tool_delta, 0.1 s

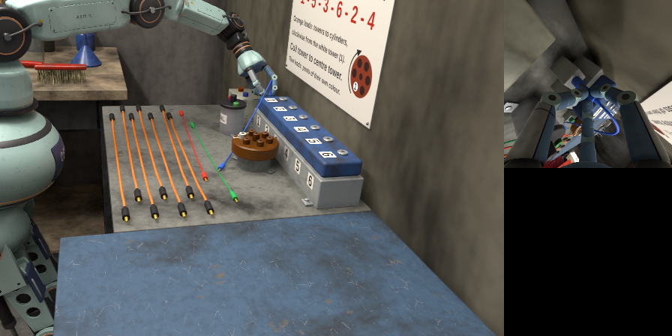R 87 447 1504, 54 70 -46, 45 -71 -54, 6, tips 0 -8 145, 12 6 145, -11 6 146. Base. Camera 552, 4 42 91, 100 -8 0

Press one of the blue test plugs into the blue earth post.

R500501500500500500494t500500500i491497495m511498495 B500500500
